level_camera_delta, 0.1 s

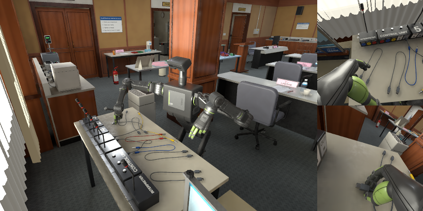R -398 826 1490, -17 99 -1, -10 0 99, 12, tips 15 32 125, 24 60 125, 6 58 125, -10 41 66, -22 39 59. L 218 563 925, -6 87 48, 60 -36 72, 96, tips 15 12 123, 23 -106 124, 6 -106 125, -10 -40 66, -21 -39 60. Base. Camera 1642, 0 40 91, 100 0 0

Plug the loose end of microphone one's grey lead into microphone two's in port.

R500501500500500500488t499501500i500496500m500499500r500500500l501500499 L500500500t500500500i499500500m500500500r500500500l500500500 B500500500
